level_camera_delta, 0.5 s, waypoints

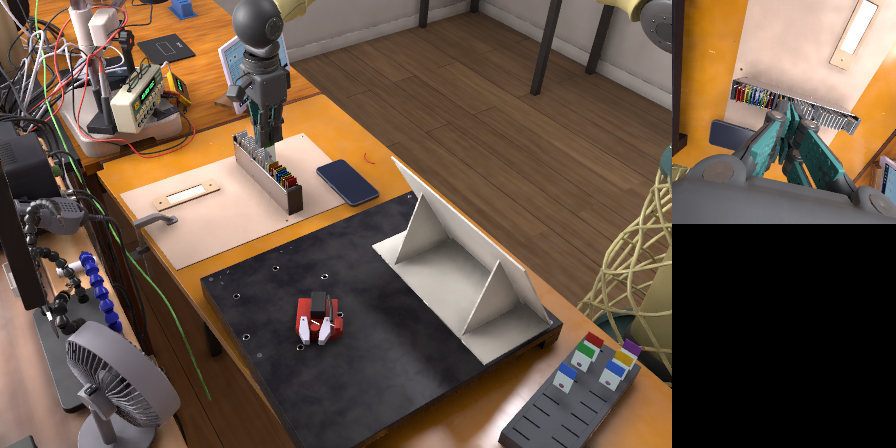R -136 683 1020, 0 100 0, -58 0 82, 0. Base. Camera 824, 0 67 74, 100 1 0

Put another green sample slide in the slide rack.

R502509500500500500499 B500500500
